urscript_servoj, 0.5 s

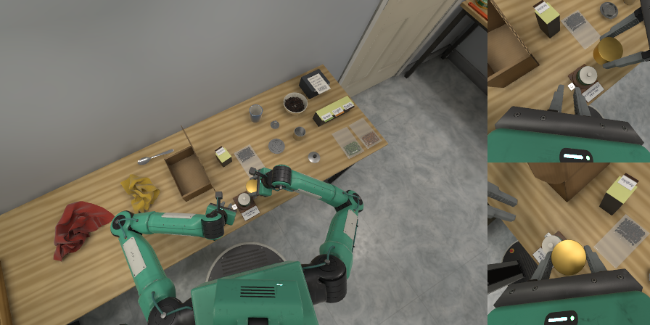R joints 43 40 -40 129 -109 92 -4, 472 -111 128, 16 48 -86, 95 -31 1, 61. L joints 67 26 -72 140 -130 101 70, 413 18 150, 46 -27 -85, -50 -87 0, 20. Torso joints 559. Base. Camera 194 -7 1221, 34 -8 -94, -24 -97 0
servoj([0.7560, 0.6973, -0.6993, 2.2521, -1.8938, 1.5976, -0.0636]) # right
rq_move(113) # right
servoj([1.1739, 0.4552, -1.2577, 2.4462, -2.2700, 1.7709, 1.2288]) # left
rq_move(208) # left
set_torso([0.559])
set_base([0.000, 0.000, 0.0000])

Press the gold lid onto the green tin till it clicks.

servoj([0.6849, 0.7401, -0.7083, 2.3505, -1.8995, 1.5711, -0.0588]) # right
rq_move(170) # right
